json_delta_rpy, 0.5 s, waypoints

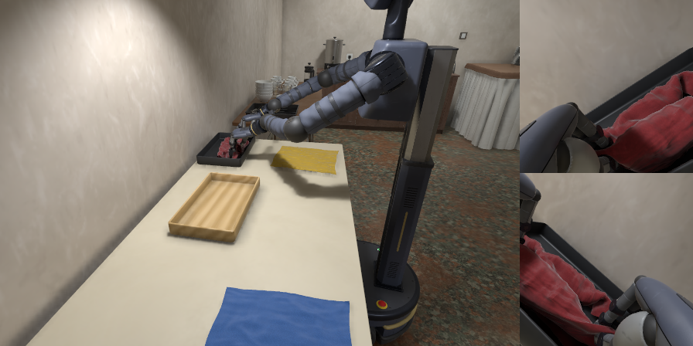R 704 -188 868, 30 17 -94, 87 35 34, 0, tips 13 35 125, 21 48 125, 3 48 126, -12 47 121, -28 90 109. L 680 -5 862, 34 -7 -94, -94 -13 -33, 0, tips 15 -38 125, 21 -51 126, 4 -49 126, -13 -47 121, -28 -49 109. Base. Camera 142 1292 1409, 27 -85 -44, -95 -30 -1

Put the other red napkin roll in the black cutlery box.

{"right": {"position": {"x": 13.4, "y": 2.1, "z": -16.2}, "rotation": {"roll": -0.1, "pitch": 1.6, "yaw": 0.0}, "thumb": {"thumb_x": 3.3, "thumb_y": 13.5, "thumb_z": -4.1}, "index": {"index_x": -1.2, "index_y": -6.5, "index_z": -3.1}, "middle": {"middle_x": 0.7, "middle_y": -4.5, "middle_z": -2.4}, "ring": {"ring_x": -0.1, "ring_y": 0.2, "ring_z": 0.1}, "little": {"little_x": 0.4, "little_y": 0.2, "little_z": 0.1}}, "left": {"position": {"x": 13.3, "y": 1.6, "z": -16.1}, "rotation": {"roll": -0.5, "pitch": 1.7, "yaw": -0.1}, "thumb": {"thumb_x": 3.2, "thumb_y": -29.3, "thumb_z": -13.0}, "index": {"index_x": -2.4, "index_y": 18.9, "index_z": -8.0}, "middle": {"middle_x": 0.3, "middle_y": 7.3, "middle_z": -3.8}, "ring": {"ring_x": 0.0, "ring_y": 0.2, "ring_z": -0.1}, "little": {"little_x": -0.1, "little_y": -0.7, "little_z": 0.0}}}
